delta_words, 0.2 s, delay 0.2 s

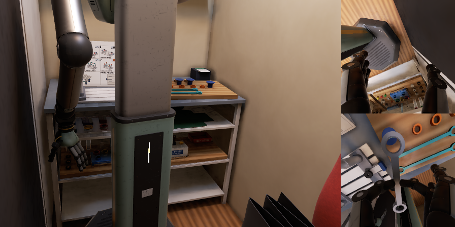R -77 305 1618, 6 100 0, 99 -6 -10, 8, tips 0 -15 129, 23 78 145, 0 10 130, -23 78 145. L -390 630 1029, -2 100 -1, -98 -2 22, 126, tips 0 76 145, 23 -74 147, 0 -74 147, -23 -74 147. Base. Camera 1301, 2 35 94, 100 -6 0

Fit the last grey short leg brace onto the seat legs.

R left 113 up 18 near 13 ccw 19 tipright 1 close 8t500517488i500500500m500476483r500500500 L left 1 tipaway 0 B500500500
